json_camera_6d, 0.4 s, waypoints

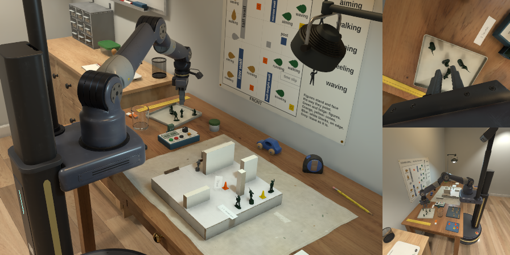R -42 -124 1953, -1 90 44, -10 44 -89, 22. Base. Camera 861, 2 -89 -45
{"arm": {"position": [-0.042, -0.124, 1.953], "rotation": [0.995, 0.055, -0.080, -0.096, 0.440, -0.893], "gripper": 0.022}, "base": [0.000, 0.000, 0.000]}

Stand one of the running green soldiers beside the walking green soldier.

{"arm": {"position": [-0.044, -0.078, 1.976], "rotation": [0.997, 0.048, -0.067, -0.081, 0.441, -0.894], "gripper": 0.021}, "base": [0.000, 0.000, 0.000]}
